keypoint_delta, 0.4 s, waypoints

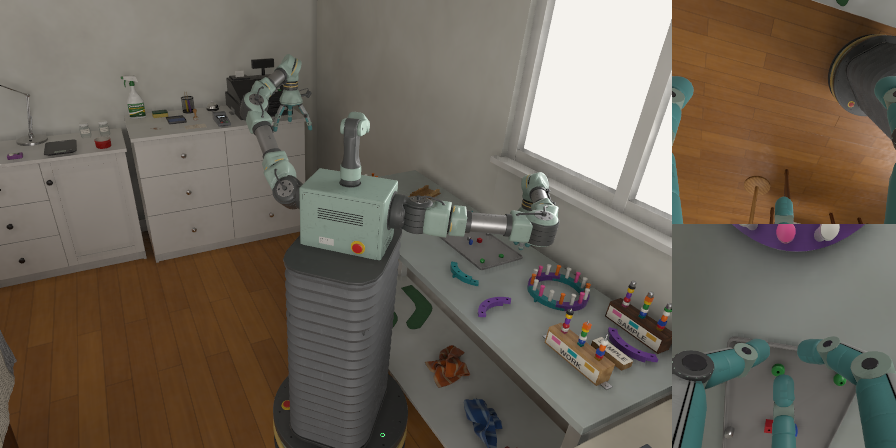R 702 937 1550, 0 100 -1, -99 0 -10, 27, tips 0 -22 147, 18 10 146, -19 10 146. L -173 645 1998, 0 100 0, 94 0 -34, 142, tips 0 82 147, 71 -41 147, -71 -41 147. Base. Camera 1044, 1 49 87, 100 -2 0

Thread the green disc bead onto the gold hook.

R460554566505500508498500495t500501500i500500500m500500500 L500500500 B500500500
